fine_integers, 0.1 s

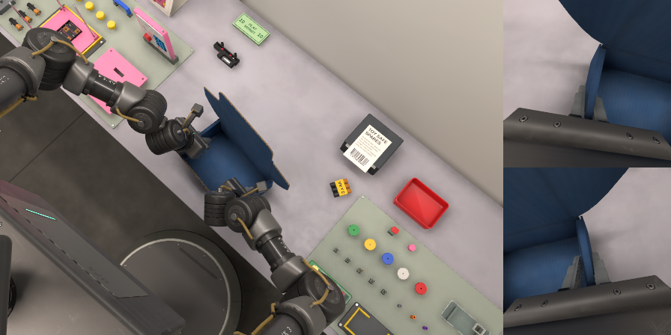R 433 -77 35, 48 -9 -87, -21 -98 -2, 21. L 477 133 25, 44 -9 -90, -21 -98 0, 9. Base. Camera 244 -231 1222, 20 17 -97, 62 -79 -1
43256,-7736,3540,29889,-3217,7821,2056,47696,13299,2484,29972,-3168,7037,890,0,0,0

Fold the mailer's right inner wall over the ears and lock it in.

43286,-8159,3301,29799,-3120,7777,0,47845,13159,1764,29779,-3156,7686,429,-2,0,1
